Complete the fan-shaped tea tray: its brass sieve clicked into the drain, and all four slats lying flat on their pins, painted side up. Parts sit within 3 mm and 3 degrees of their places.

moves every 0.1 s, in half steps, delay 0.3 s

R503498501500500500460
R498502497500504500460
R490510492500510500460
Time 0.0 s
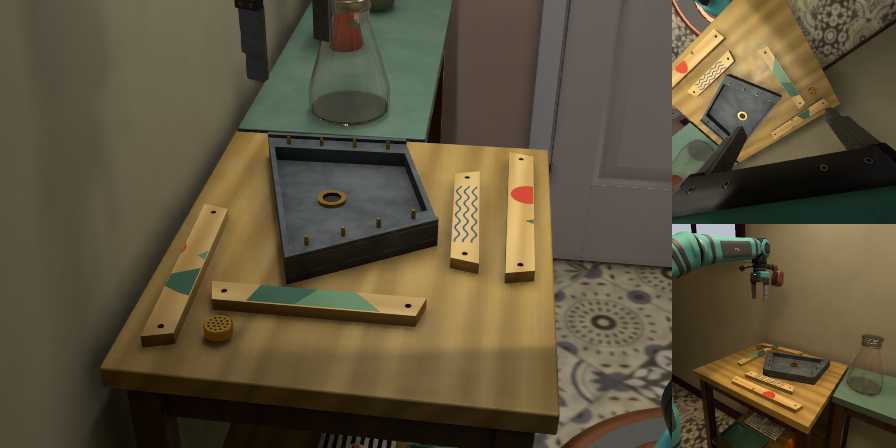C534 R490594472500600500448500415110

R475526482500522500467
R458544472500534500500
R445566465500544500500
R438584462501548502500
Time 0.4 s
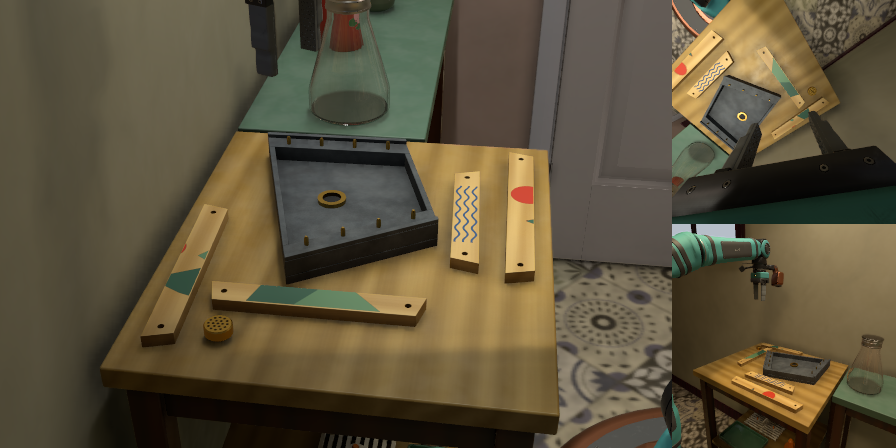C534 R489595471500600500445500416056

R436596460501550502500
R438600460499550501500
R439604460499550502500
R441604461499548502500
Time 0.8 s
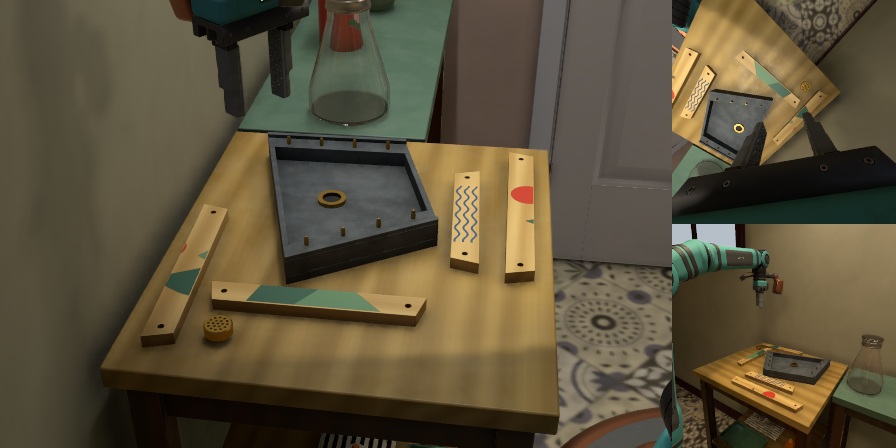C534 R480606466500600500427501432052

R451604469500540500500
R467604477500528500500
R482604487500516500500
R494602493
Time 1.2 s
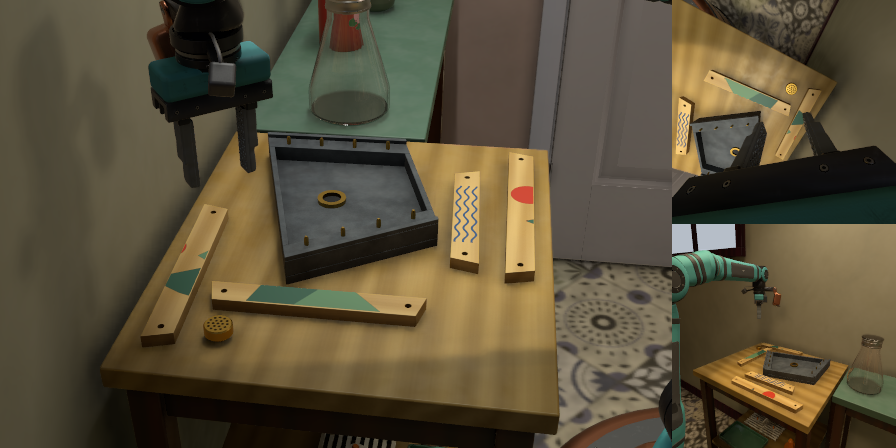C534 R468626458500600500409500458052

R500594500
R502584501
R504564501
R502544501
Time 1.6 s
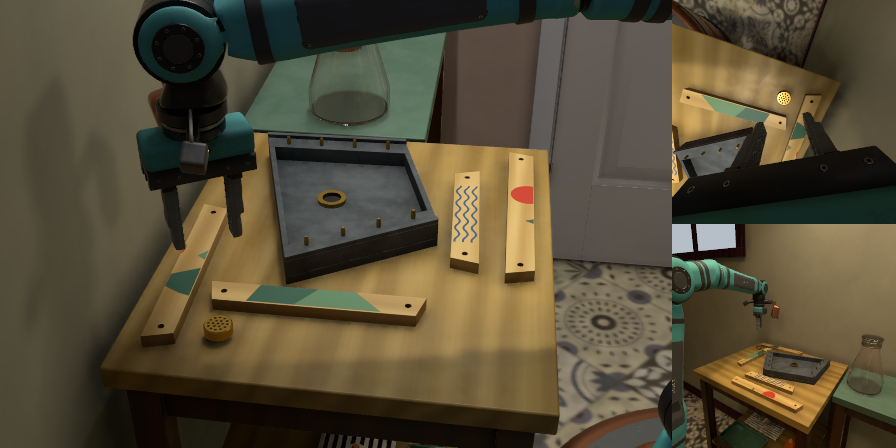C534 R466641457501600500407501464052

R502524501
R502510501
hold
hold
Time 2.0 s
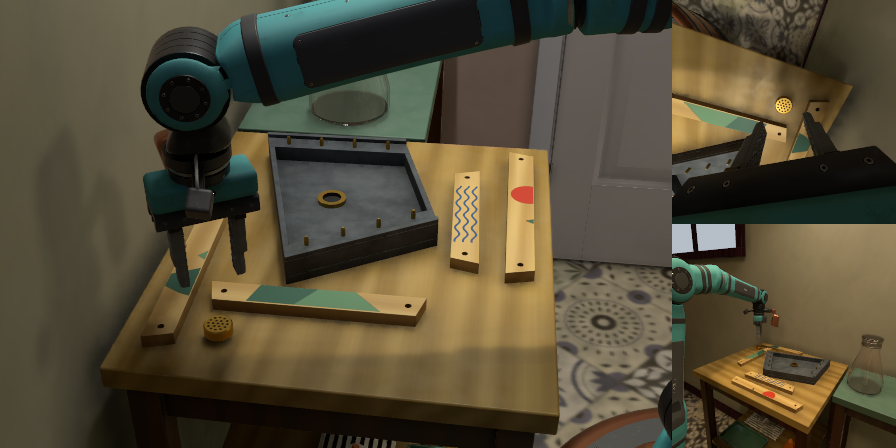C534 R466653457500600500407500464052

hold
hold
hold
R504496501
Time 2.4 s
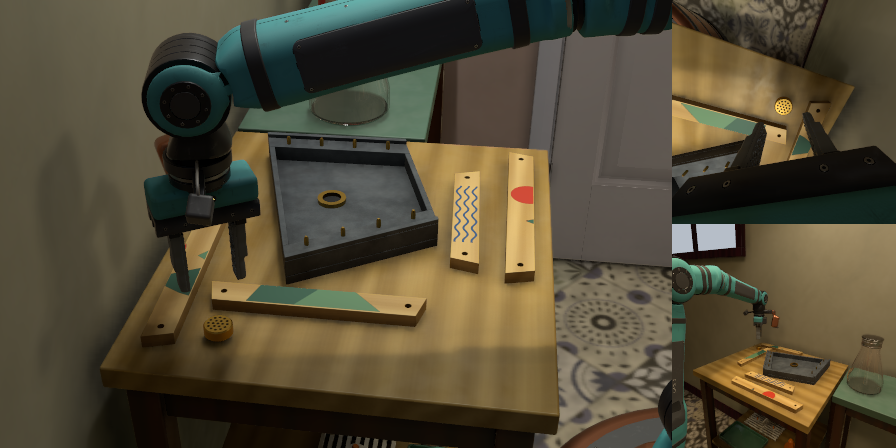C534 R466653457500600500407500464052

R506494502
hold
R504496501
hold
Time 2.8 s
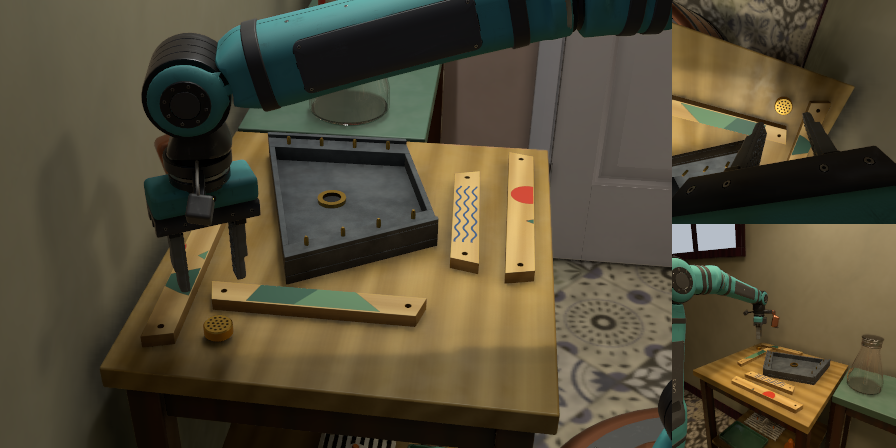C534 R466653457500600500407500464052

hold
R503498499
R503502499
R503510497
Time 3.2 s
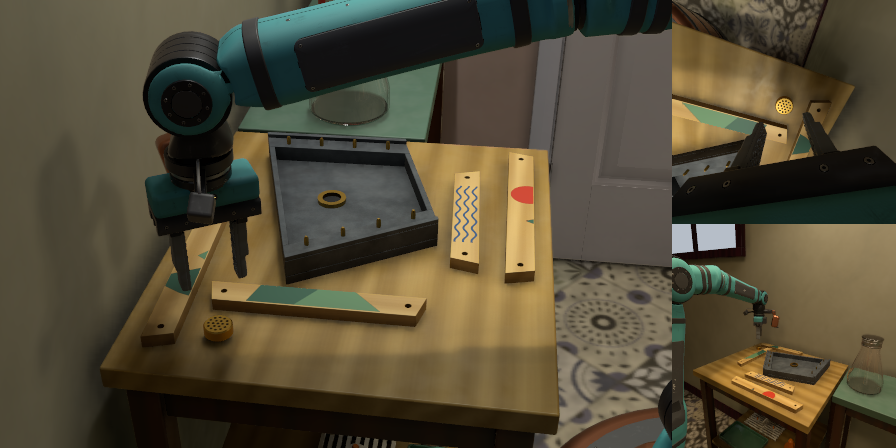C534 R466653457500600500407500464052

R503522499
R503536499
R502552501
R502562501
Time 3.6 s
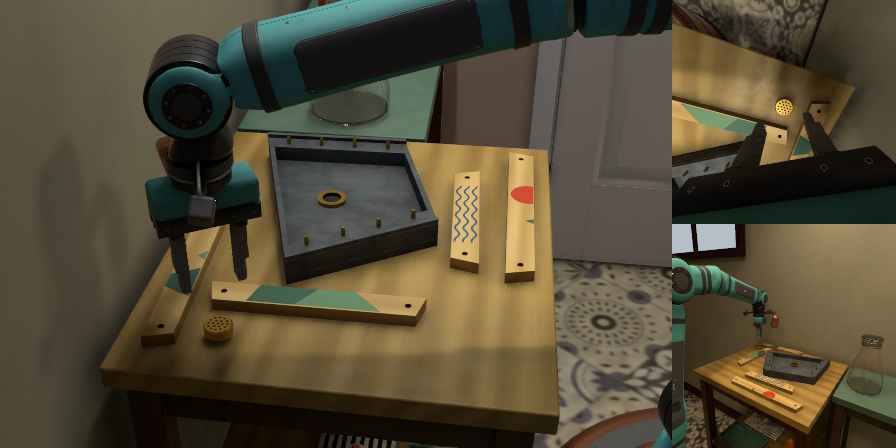C534 R466655457500600500407500464052

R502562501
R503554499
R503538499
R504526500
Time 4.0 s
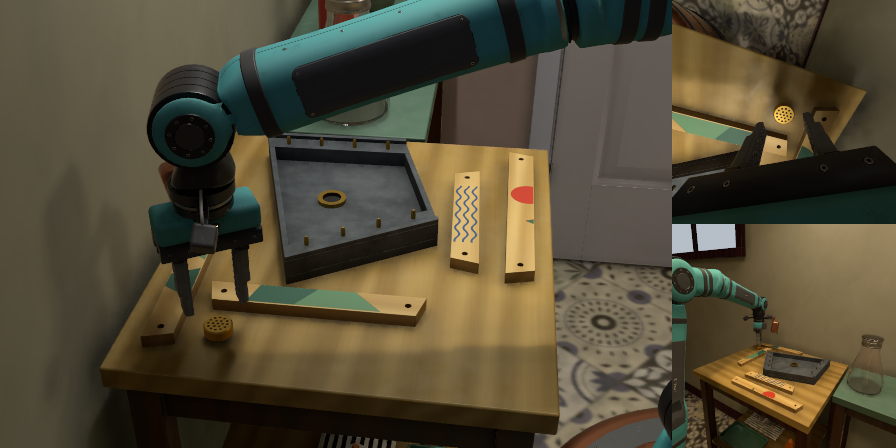C534 R466663456501600500407501464052

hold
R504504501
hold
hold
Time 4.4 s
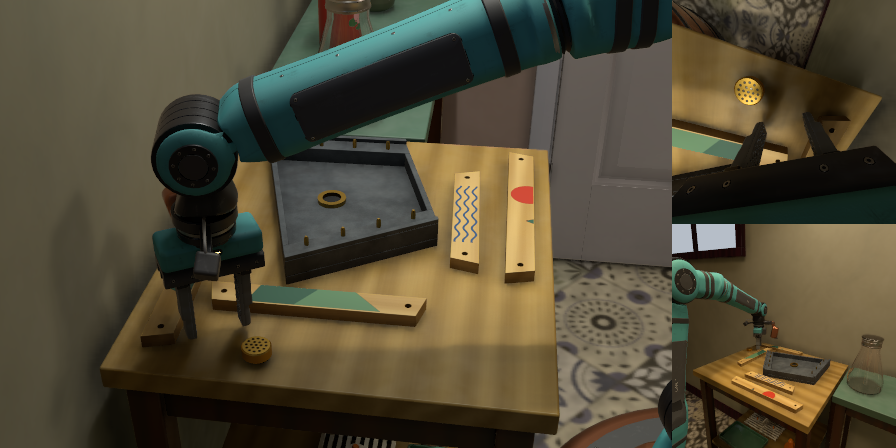C534 R466670456500600500407500464052

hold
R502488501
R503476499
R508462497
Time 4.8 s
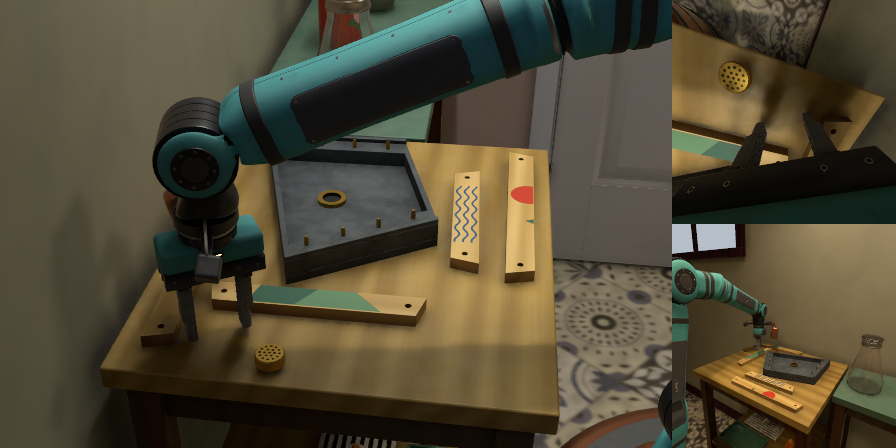C534 R466670456500600500407500464052

R514454491
R530462477
R546474464
R562488451
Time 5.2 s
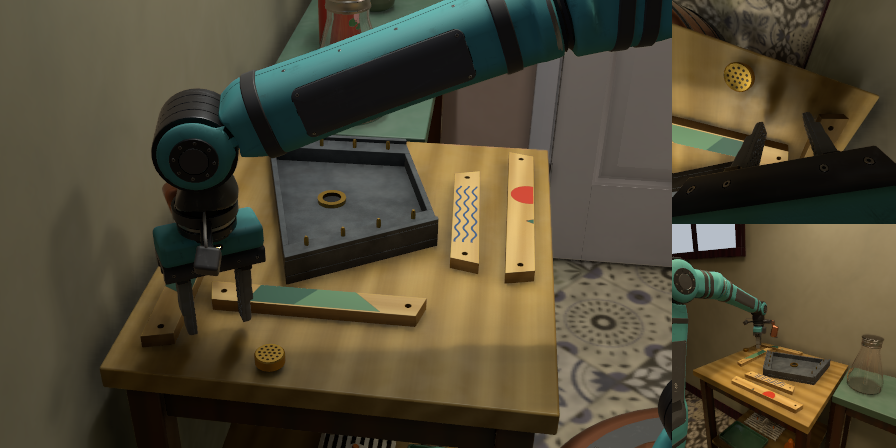C534 R467667456500600500407501464052

R568496445
R562504449
R550514459
R533526476
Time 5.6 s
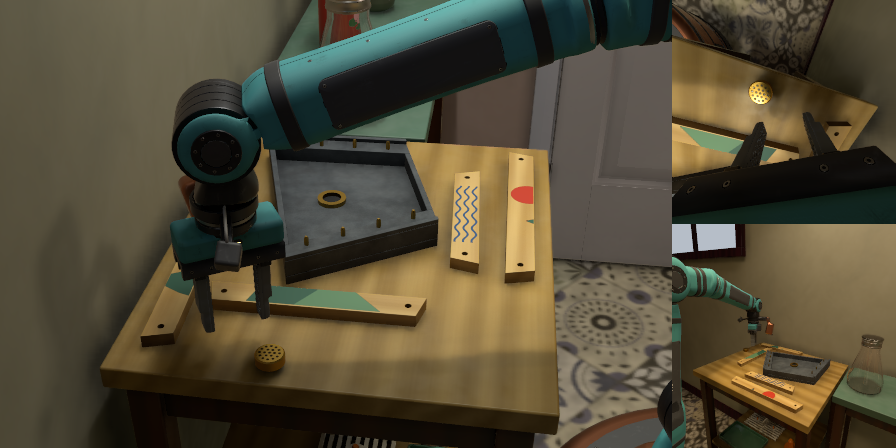C534 R474663450500600500407500464052

R518534488
R508532497
R504524500
hold
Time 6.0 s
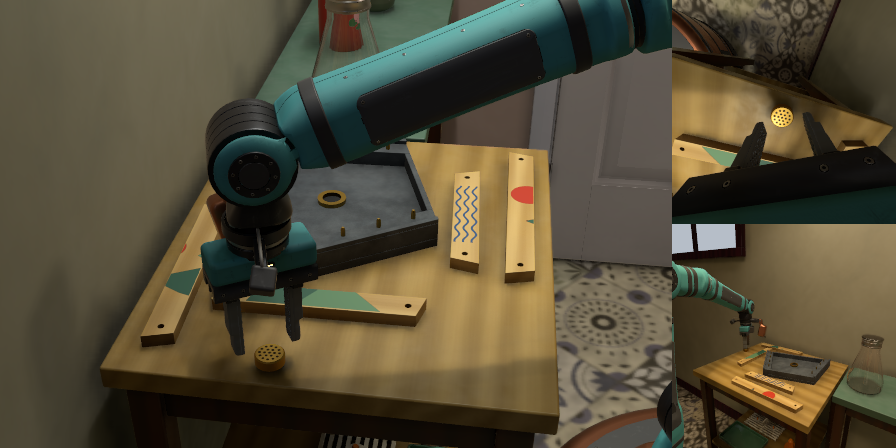C534 R481666444500600501407500464052

R502504501
hold
R502498501
hold
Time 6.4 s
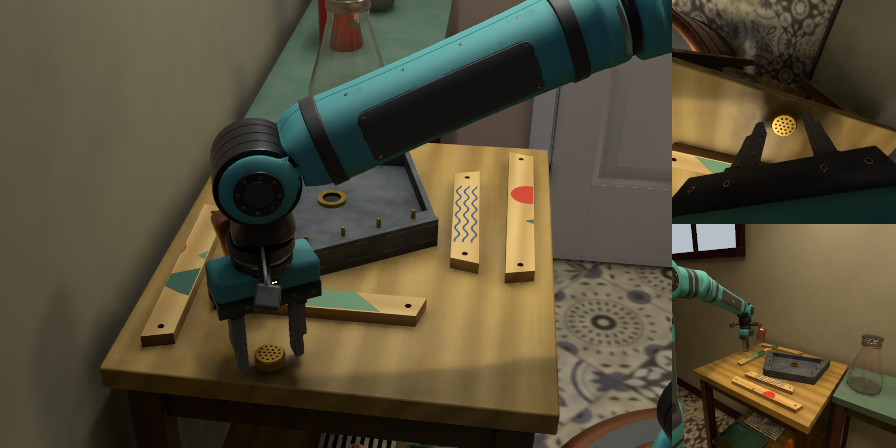C534 R482670443500600500407501464052

hold
R502498501500500500460
R502498501500500500460
R502498501500500500460
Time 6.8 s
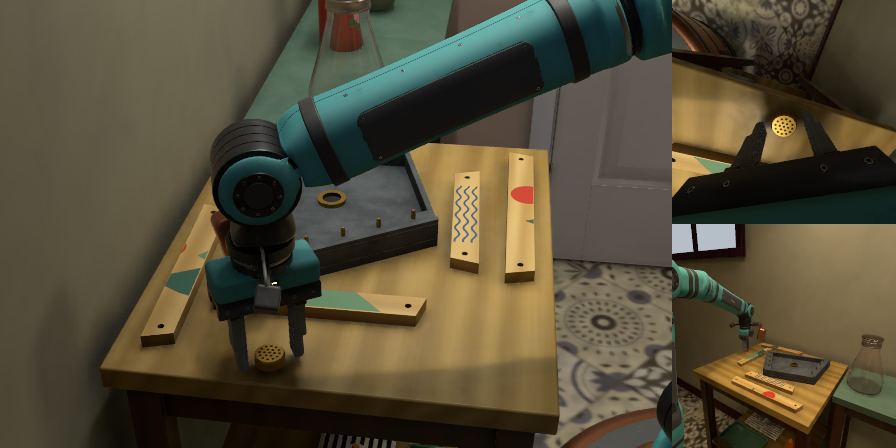C534 R482670443500600500407500464052

R502498501499500502490
R502490501499500502490
R502478501500500500490
R502454501500500500500
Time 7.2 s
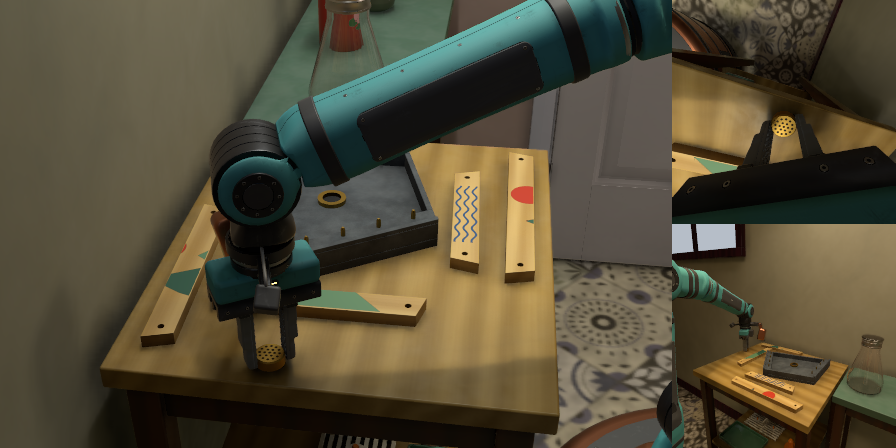C534 R482670443500600500407500464032

R502426501
R505410508
R508410523500498500500
R514432548500494500500
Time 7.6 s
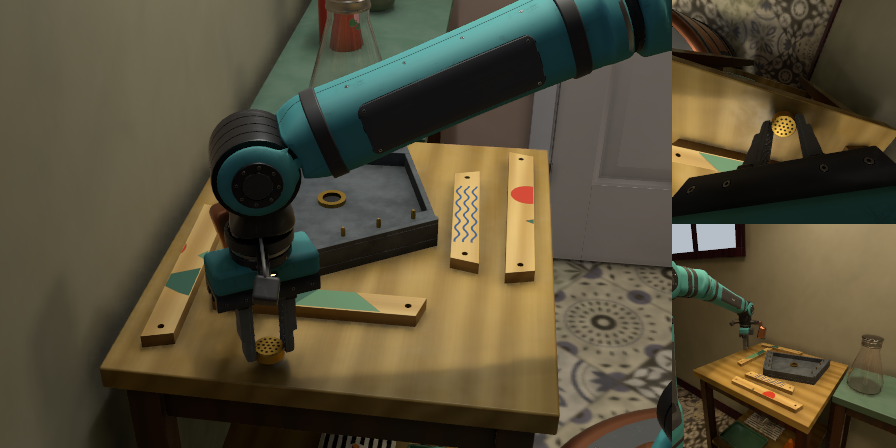C534 R481665444500600500407500464032

R518460576500490500500
R523480604500486500500
R528492624500482500500
R531496636502480501500
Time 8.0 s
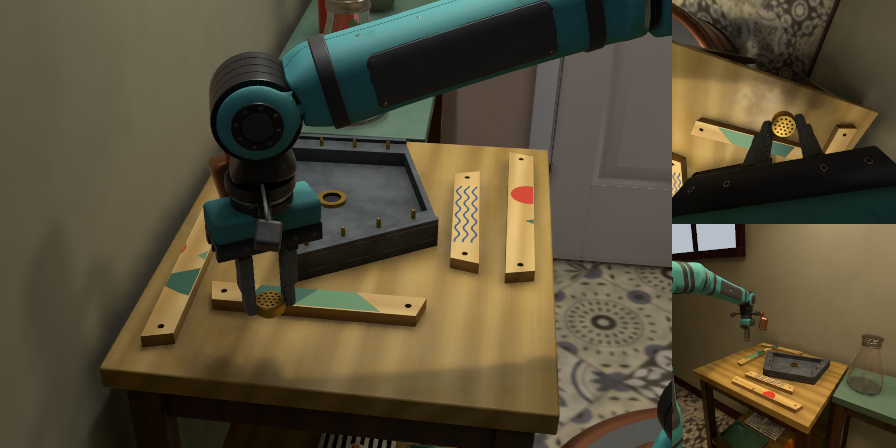C534 R483654448500600500407500462032

R533498642502480501500
R532498644502480501500
R532498645502480501500
R531498645503480499500
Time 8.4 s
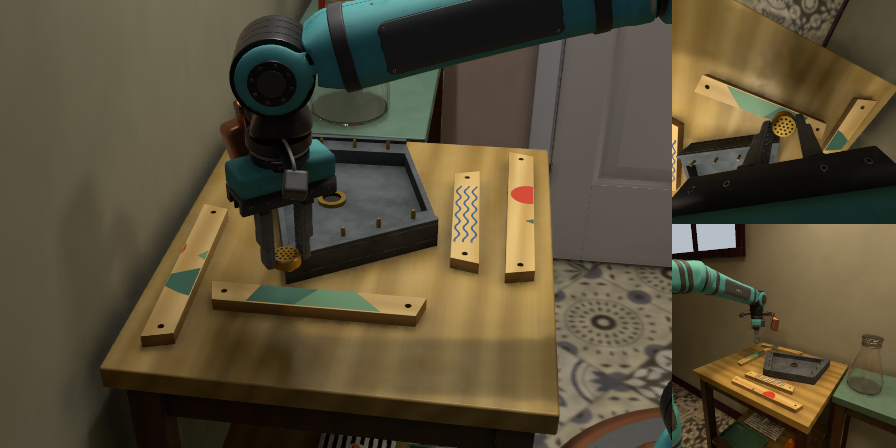C534 R487652468500600499412500453032

R532498645503480499500
R531498645503480499500
R531500644502482501500
R528504636502482501500
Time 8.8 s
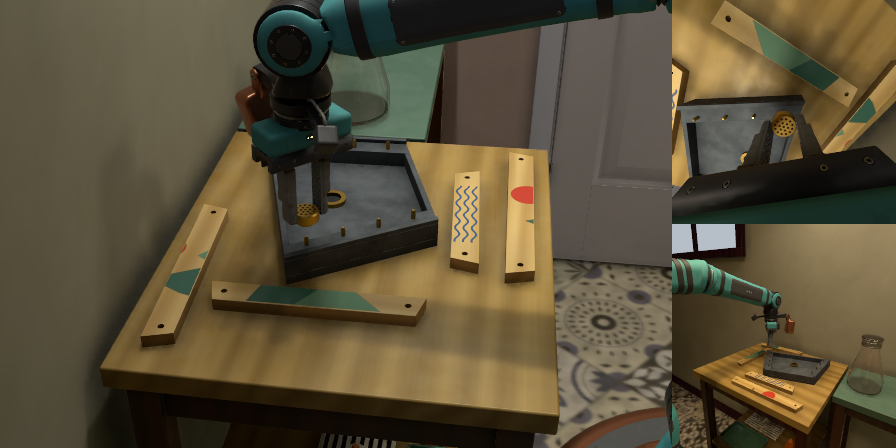C534 R491652491500600499417500444032

R527514621501484498500
R522528596501486498500
R514544566
R509546538
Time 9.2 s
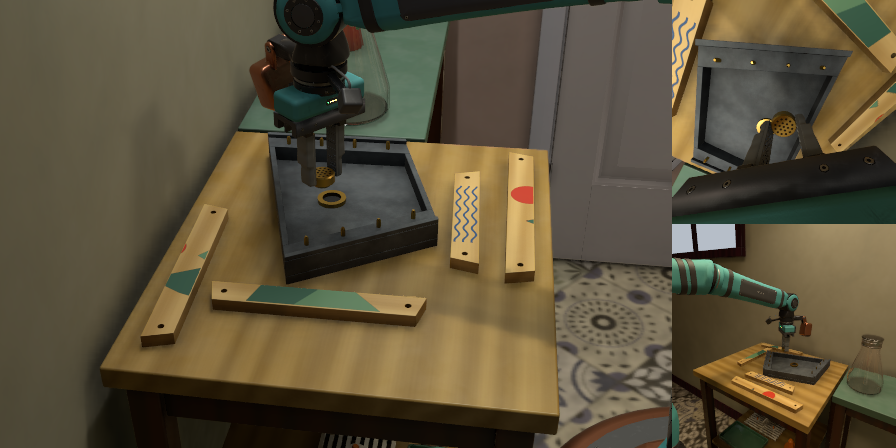C534 R496653516500600499425499434032

R506540517501498501500
R503526506
hold
hold
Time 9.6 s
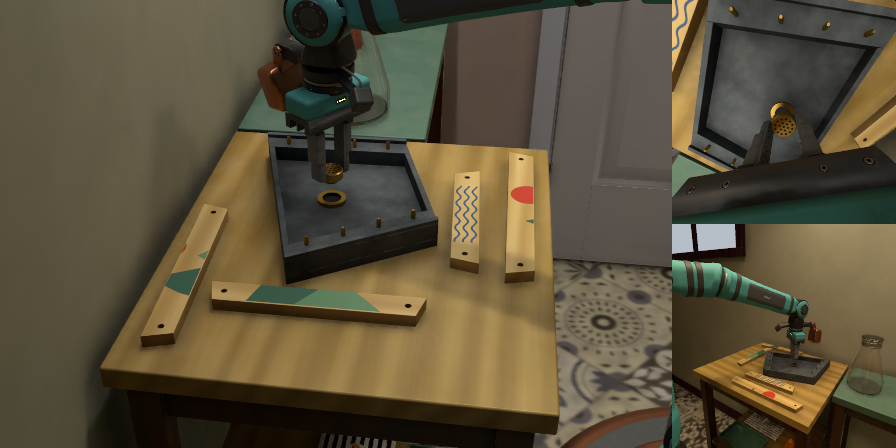C534 R498659525500600500427500432032

hold
hold
hold
hold
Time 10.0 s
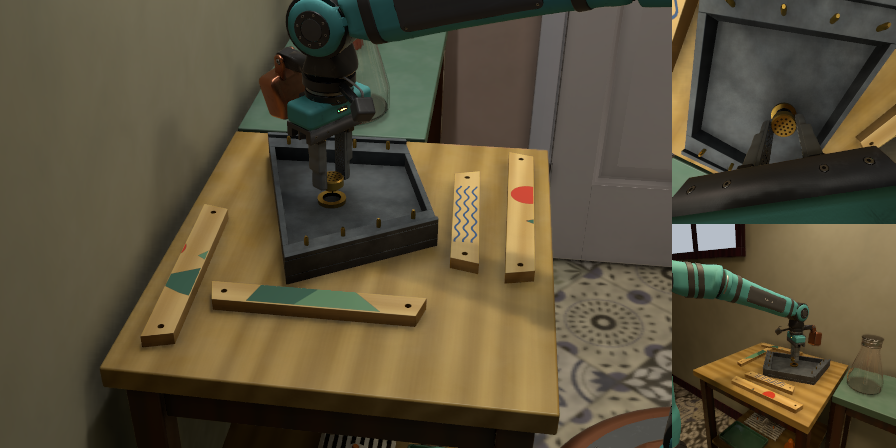C534 R498662525500600500427500431032

R501498499
hold
hold
R501504499
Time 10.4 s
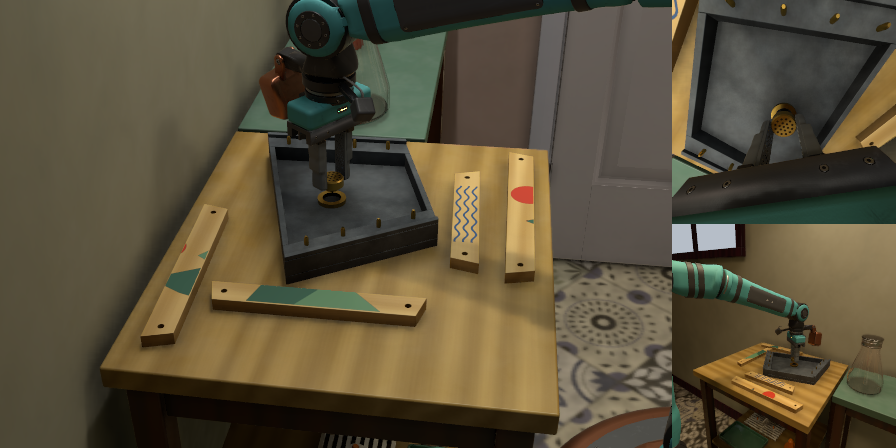C534 R498662525500600500427500431032

R501508499
R503514500
R503516500
R501512501
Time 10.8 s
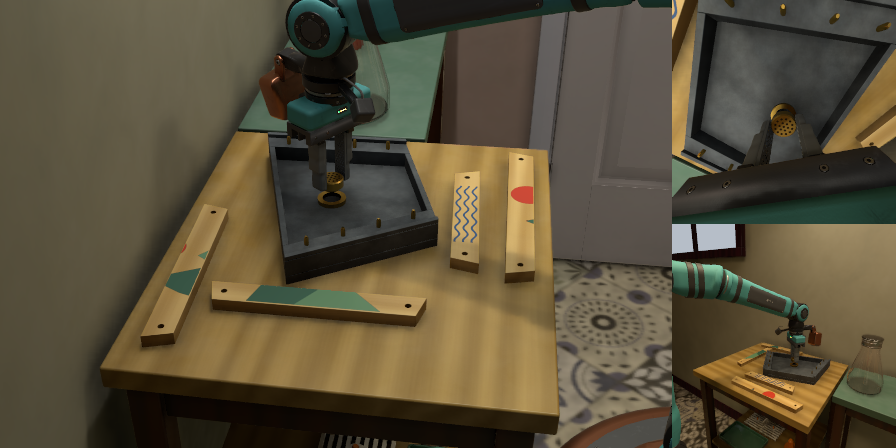C534 R498663525500600500427500431032

R500508500
R500506500
R501508499
R501510499
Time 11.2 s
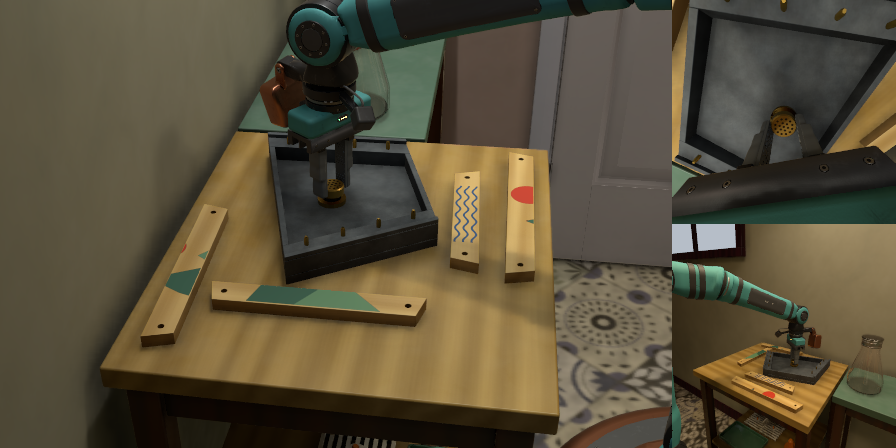C534 R498665525500600500427500431032

R503510500
R503512500
R503512500
R501516499
